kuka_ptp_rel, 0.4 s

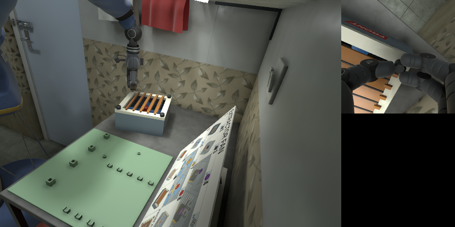R joints -20 132 16 118 -64 29 75, 611 -495 129, -2 -2 -100, 47 88 -2, 6, tips 0 -16 158, 15 13 160, -15 13 160. Torso joints 532. Base. Camera 143 -1279 521, 60 62 -50, 76 -65 11

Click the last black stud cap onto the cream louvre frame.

PTP_REL {A1 -1.33, A2 0.47, A3 0.97, A4 0.16, A5 0.77, A6 -0.43, A7 2.22}
GRIP(0.0)
SET_thumb({thumb_x 0.0, thumb_y -1.4, thumb_z 1.1})
SET_index({index_x 0.0, index_y 1.1, index_z 1.1})
SET_middle({middle_x 0.0, middle_y 1.4, middle_z 1.1})
